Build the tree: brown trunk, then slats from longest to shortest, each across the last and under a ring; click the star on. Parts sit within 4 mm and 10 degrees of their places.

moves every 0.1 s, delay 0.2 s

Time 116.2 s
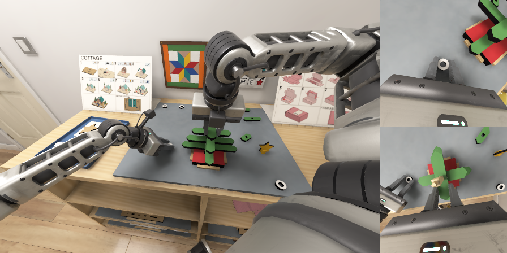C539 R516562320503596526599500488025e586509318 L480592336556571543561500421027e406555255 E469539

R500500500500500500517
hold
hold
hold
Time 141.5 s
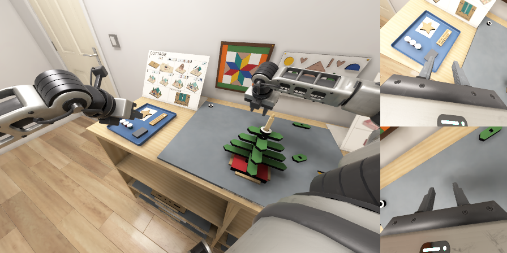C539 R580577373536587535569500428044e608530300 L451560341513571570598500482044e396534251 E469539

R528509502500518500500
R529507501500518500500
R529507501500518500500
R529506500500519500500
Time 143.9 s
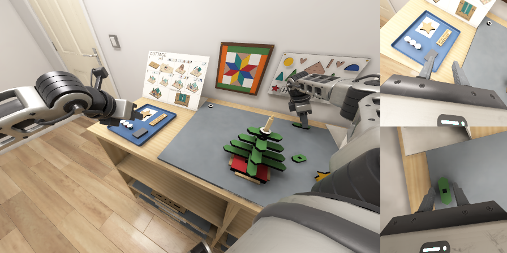C539 R637592368545587478457500410044e600530310 L451561341513571570598500482044e396535251 E469539

hold
hold
hold
R500500500500500500460 L487500501500497500500
R500500500500500500460 L472500502500494500500
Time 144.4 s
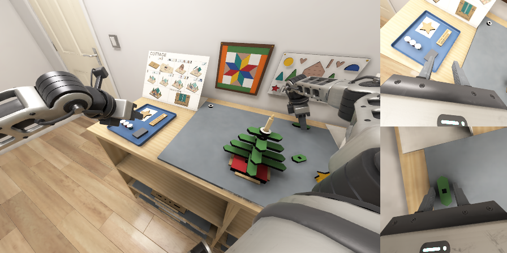C539 R637594368545587478457500410044e599531311 L451561341513571570598500482044e396535251 E469539

R500500499500500500462 L459500502500492500500
L453500502500490500500
R500499500 L449500503500489500500
R499499501500499500500 L448500503500490500500
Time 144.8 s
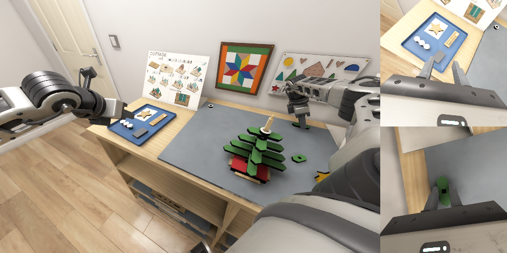C539 R637594368545587478458500409025e599531311 L440561342507571570599500490044e393535247 E469539

R494495501500495500500 L448500503500490500500
R487491500500490500500 L449499503500489500500
R475491499500485500500 L449499503500489500500
R464493499500482500500 L449500503500489500500
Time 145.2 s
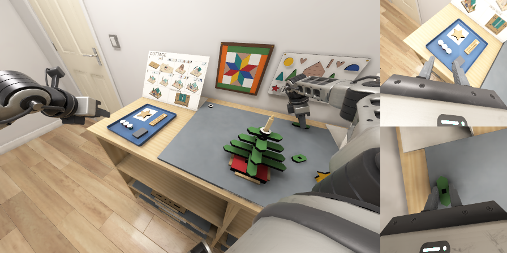C539 R636593368546587480460500408025e601530310 L418561343496571571600500505044e388535241 E469539

R458494499500481500500 L450500502500489500500
R455495498500481500500 L455500502500490500500
R452496498500481501500 L464499502501493501500
R451497497499481501500 L474499501501495501500
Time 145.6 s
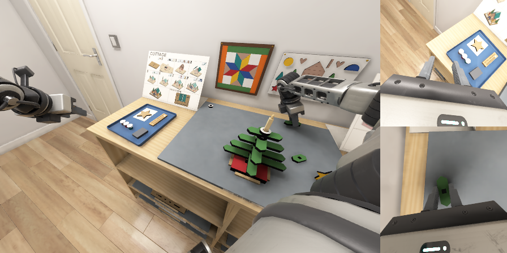C539 R622589368550586492485500401025e607530302 L396561344485571569598500522044e386535238 E469539

R451497497499481500500 L486500501500497500500
R451497497500481500500
R450496496500481501500
R450495495499481501500
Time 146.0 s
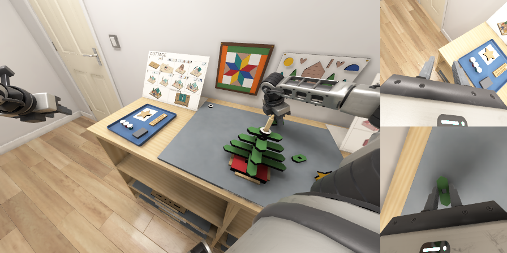C539 R601588367550586507514500401025e608530301 L384561345479571568595500530044e386535237 E469539

R450494494499481500500
R451493493500481500500
R451492492500481500500
R451491492500481501500e488493513 Le499500500
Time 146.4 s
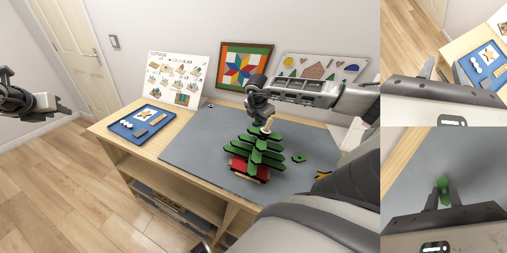C539 R579585365546587521542500409025e605530304 L384561345479571568595500530044e386535238 E469539

R451489491500481501500
R452487490500481500500
R452487488499480500500
R451486487499480500500e482490516
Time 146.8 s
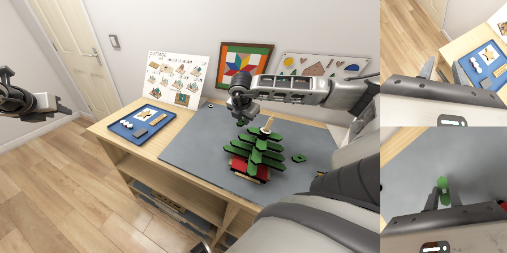C539 R557581361537587533567500425025e600527310 L384561345479571568595500530044e386535238 E469539

R451484486500481500500e478487517 Le499496498
R452483485500482500500e476487517
R453482483500482501500e476487515
R453482482500482501500e473485514
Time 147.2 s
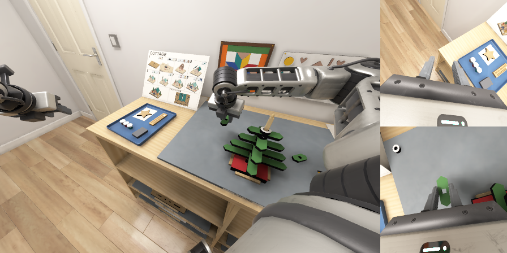C539 R536574355526587543586500448025e592522317 L384560345479571568595500530044e386533237 E469539

R454480482500483500500
R454479480500484500500
R455479479500484500500
R456478479499484500500
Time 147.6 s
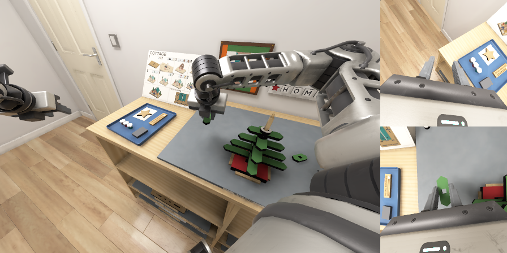C539 R515566348514587548596500473025e579516324 L384560345479571568595500530044e386533237 E469539

R456478479499485501500
R457477478500485501500
R457477477500485500500e465480501
R457476476500486500500
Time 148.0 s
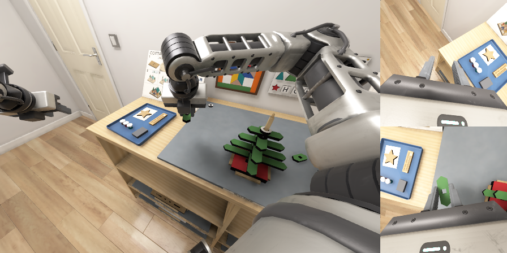C539 R495556338502587550600500497025e564509328 L384560345479571568595500530044e386533237 E469539

R457476476500486501500
R458477477500485501500
R458477477500485500500
R458476476500485500500
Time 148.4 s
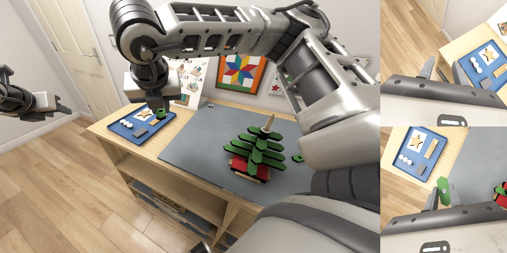C539 R476546328491587549598500518025e548502328 L384560345479571568595500530044e386533237 E469539

R459476477500485501500
R462479479500486501500
R469483484500489500500
R478488488500492500500
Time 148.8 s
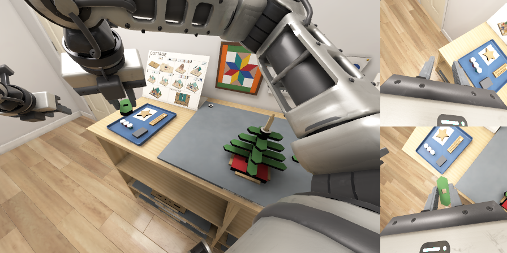C539 R458535318480587545591500540025e534496324 L384560345479571568595500530044e386533237 E469539

R489494494
R497498498500498501500
hold
hold
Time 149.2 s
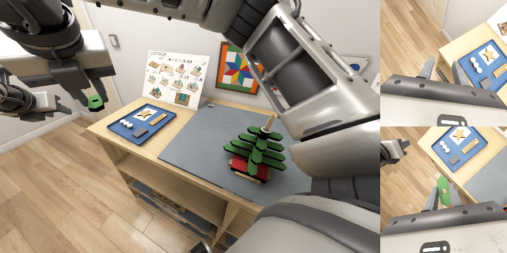C539 R448530312475587543586500551025e526494321 L384560345479571568595500530044e386533237 E469539

B500500499
B500500495
R500500501 B500500487
B500500477
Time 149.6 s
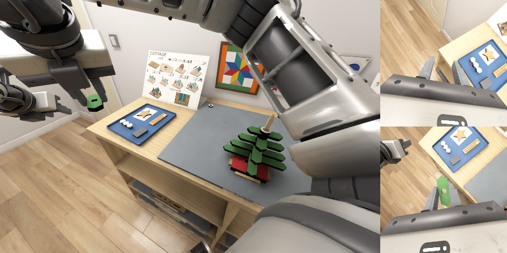C539 R448530312474587542585500552025e526494321 L384560345479571568595500530044e386533237 E469539

B500500467
L501500501 B500500459
R501500500 B500500451
R501500500500501500500 B500500443
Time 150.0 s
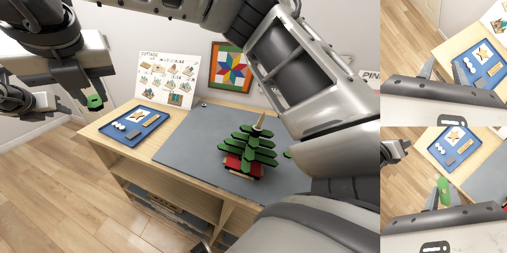C539 R448530312474587542585500552025e526494321 L384560345479571568595500530044e386533237 E469539

R501500501 L501499500 B500500436
B500500431
L501500501 B500500427
B500500424
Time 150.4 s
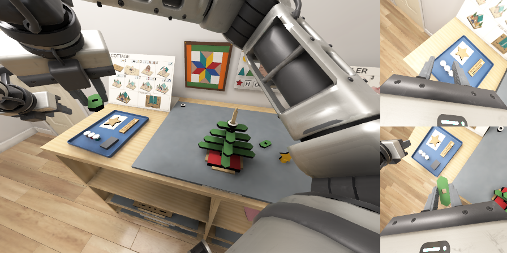C539 R448530312474587543586500551025e526494321 L384560345479571568595500530044e386533238 E469539

B500500421
B500500420
B500500420
B500500421
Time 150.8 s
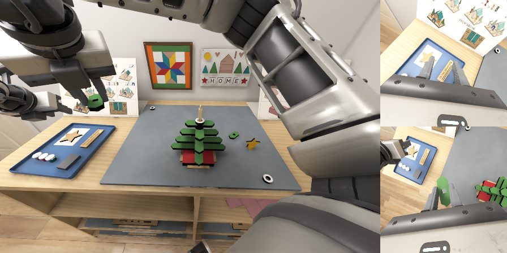C539 R448530313474587543586501551025e526494321 L384560346479571568595500530044e386533238 E469539

B500500424
B500500428
B500500432
B500500437
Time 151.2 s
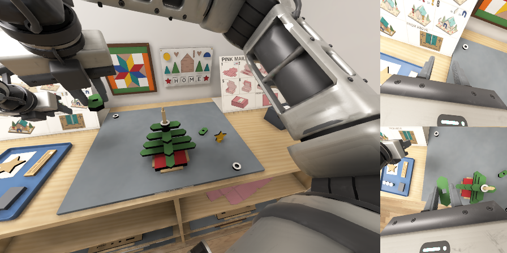C539 R448530312474587542586501551025e526494321 L384560346479571567595500530044e386533238 E469539

B500500444
B500500452
L499500499 B500500460
B500500469
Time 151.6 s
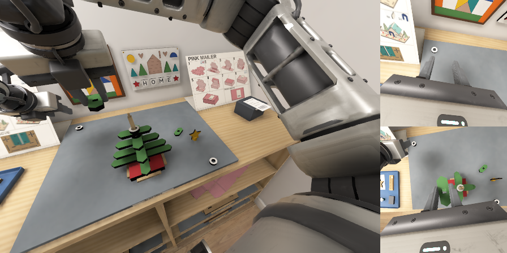C539 R448530312474587542586501551025e526494321 L384560346479571567595500530044e386533238 E469539

R499500499 L499500499 B500500478
B500500488
L499500498
hold
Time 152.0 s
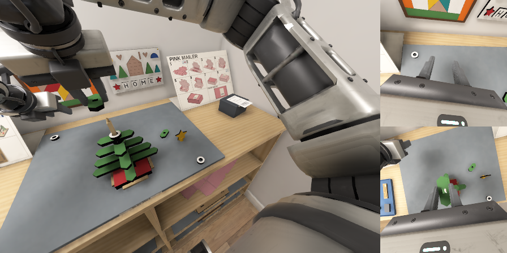C539 R448530312474587542586501551025e526494321 L384560345479571567595500530044e386533238 E469539

hold
hold
R500509500 L490508501500498500500
R500518500 L479516501500496500500
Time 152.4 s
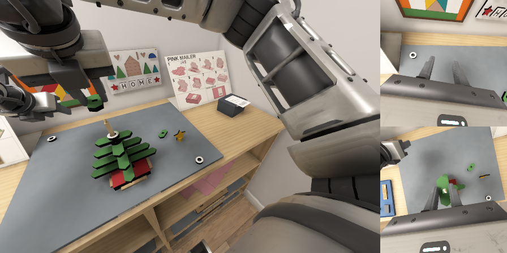C539 R448530312474587543586500551025e526494321 L384560345479571568595500530044e386533237 E469539

R500520501 L470524502500494500500
R500518501 L465528502500493500500
R500517500 L463530503500492500500
R500515500 L462531503500492500500
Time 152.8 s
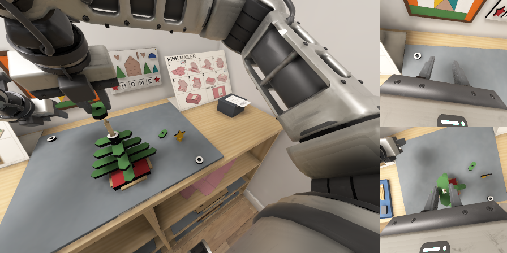C539 R448536312474587543586500551025e526497322 L376566345475571566594500535044e386536237 E469539

R500509500 L464529502500492500500
R500503500 L466526501500493500500
L473521501500494501500
L481515501500496501500
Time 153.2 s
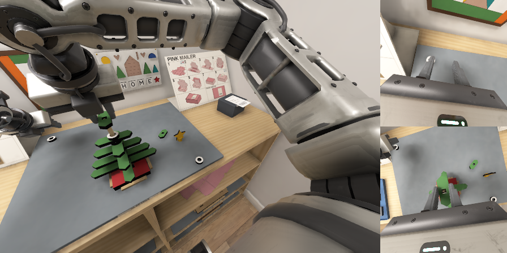C539 R448542312474587543586500551025e525499323 L360580347468571563589500546044e389540241 E469539

L491507501500498500500
hold
L500500500
hold
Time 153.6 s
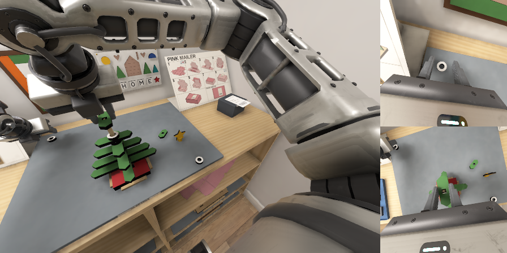C539 R448542312474587543586500551025e525499323 L351587347464571561586500551044e392543245 E469539

L500501500
L500509500
R500501500 L500516501
R499505500 L500516501
R500508500 L500510500
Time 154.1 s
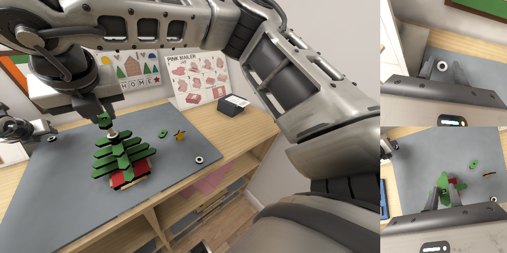C539 R448542312474587543586500551025e525499323 L351589347464571560586500551044e393543245 E469539

R500505500 L500505499
hold
R500500500 L500500500
hold
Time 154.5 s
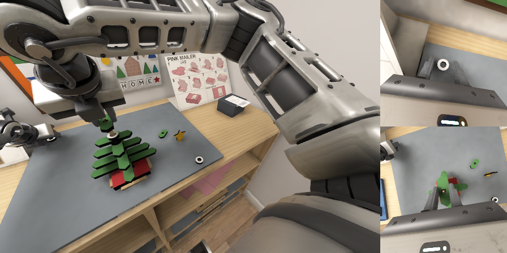C539 R448544312474587543586500551025e525500324 L351593347464571561586500551044e394546246 E469539

R500502500 L500500500500500500460
R500511500 L500500500500500500460
R500520500 L500500500500500500474
R500521500
R500516500
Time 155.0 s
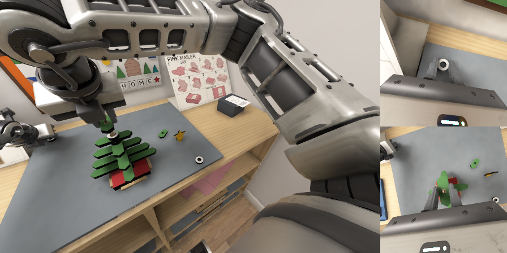C539 R448546312474587543586500551025e525501324 L351593347464571561586500551025e394546246 E469539

R500509500
hold
hold
R500500500500500500517 L509489497
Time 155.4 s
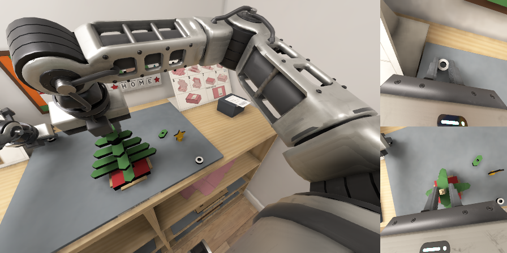C539 R448553312474587543586500551025e524505325 L351593347464571561586500551025e394546246 E469539

L519478494500501500500
L530473489500503500500
R501498499 L539473486500504500500
R503492494500495500500 L544473484500504500500
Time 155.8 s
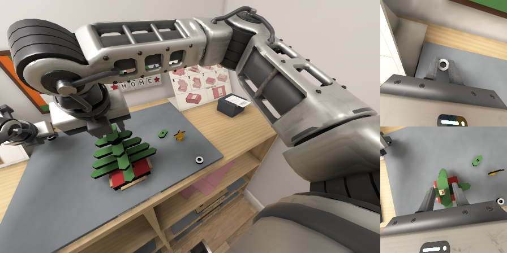C539 R448553312474587543586500551042e524505325 L355588346464571561586500551025e391544242 E469539

R507484490500490500500 L546473484500503500500
R510481489500486500500 L546472484500503500500
R511482490500483500500 L545472484500504499500
R511488494500481500500 L544472484499504499500e496486495
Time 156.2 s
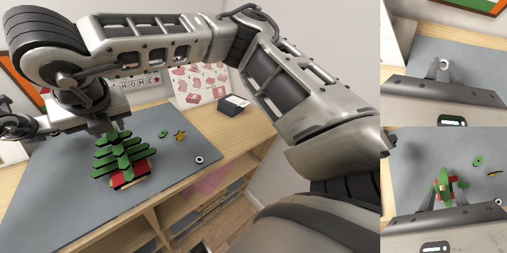C539 R449550310471587541582500557042e527503326 L373577339467570563589500546025e384540233 E469539

R510493499500481500500 L544471485499504500500
R510499504500481500500 L545470486499504500500
R510503508500481500500 L544469485500504499500
R510507511500482500500 L544469485500504500500
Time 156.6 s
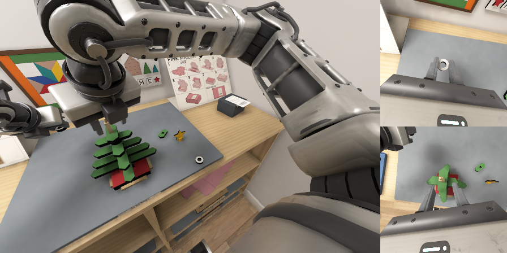C539 R454544307461587531563500577042e537504328 L392564332470570565591500541025e383535230 E469539

R509509513500481500500e528516505 L544470485500503500500
R509511514500481500500e527515503 L545472485499503500500
R509512515500481501500 L546473485499504500500
R509512516500481501500 L546475484500504500500
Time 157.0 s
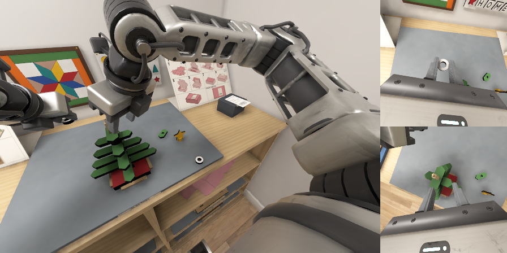C539 R458546312454586519539500592042e549511331 L411551325474570566593500537025e384529233 E469539

R509511516500481500500 L547478484500503500500
R508512515501481500500 L547483484500503499500
R507512515501481500500 L544488485499503500500e516483520
R507513515500481500500 L534496488500503500500
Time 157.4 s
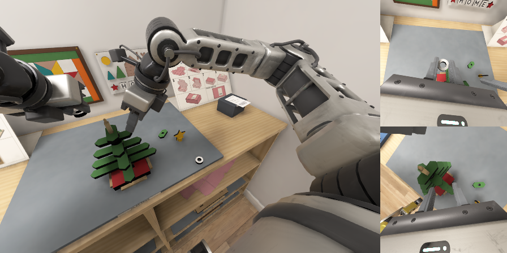C539 R462552319449586505511501599042e559518331 L432540318477570568595500532025e388522241 E469539

R506513515500481500500 L524505492500502500500
R505514515500481500500 L512512497
R504514515500481500500 L504514499
R504515515501481500500 L500510500
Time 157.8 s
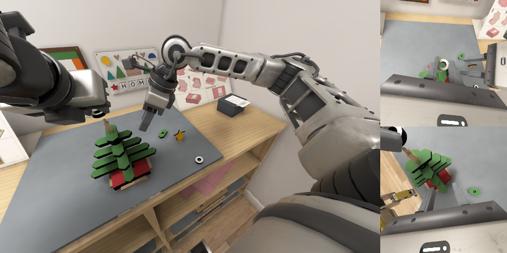C539 R465557325450586490482501598042e563525331 L447537313480570568596500528025e394518248 E469539

R502516515501481500500
R502517516500481500500
R501518516500481500500
R501519517501481500500
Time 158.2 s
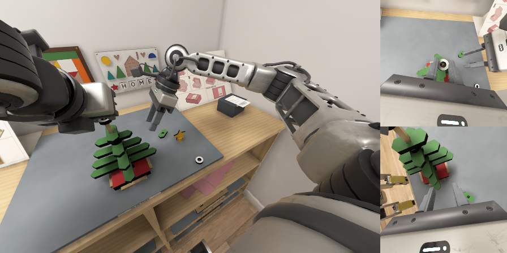C539 R467564332455586477455500589042e562530331 L448541313480570568596500528025e394520249 E469539

R500519516501481500500
R501519517501481500500
R501520517500481500500
R501520517500481500500
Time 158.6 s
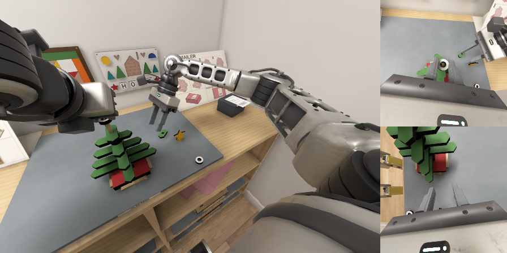C539 R467572339463586465432500573042e554534332 L448541313480570568596500528025e394520248 E469539

R502519517501481500500
R503518517501482500500
R503517516501483500500
R503514512501487500500
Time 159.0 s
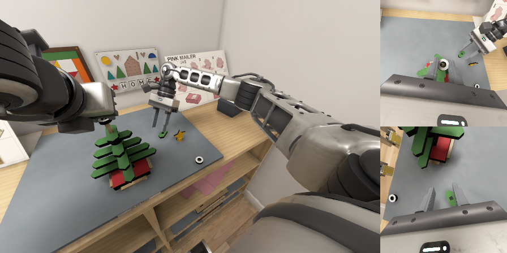C539 R468580347474586456414500550042e543537333 L448541313480570568596500528025e394520248 E469539

R503510509501491500500
R502505505501495500500
hold
hold
